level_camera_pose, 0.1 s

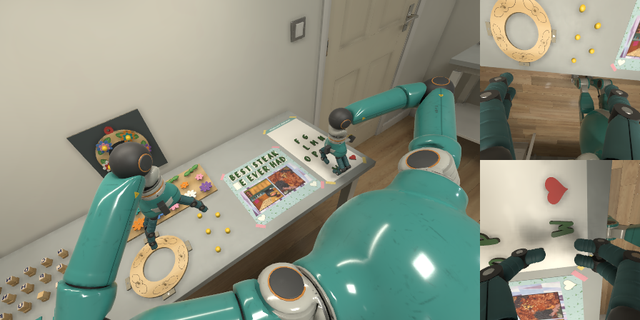R 258 694 610, 0 100 -1, 44 -1 -90, 37, tips 0 -28 130, 12 26 131, -12 26 131. L -244 482 288, 1 100 0, 83 -1 56, 126, tips 0 75 145, 12 -74 147, -12 -74 147. Base. Camera 717, -12 69 71, 99 17 0
R565673402500600499544499410037t500500500i500500500m500500500 L439620322501600500583499556126t500500500i500500500m500500500 B500500500

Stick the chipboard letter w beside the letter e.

R568674403500600499544499410037i500499500
